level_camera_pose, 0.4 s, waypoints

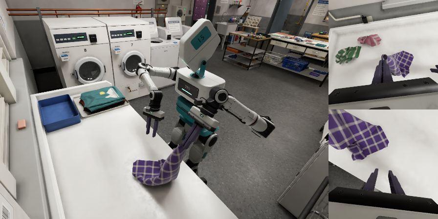R -41 757 816, -9 97 -23, -84 5 54, 38. L 124 552 528, -46 82 -33, -59 0 81, 3. Base. Camera 1731, 3 57 82, 100 -6 0
R490689454491597477416505554038 L531638382454582467441500581003 B500500500

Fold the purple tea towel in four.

R490689454491597476417506555038 L531637382454582467441500581004
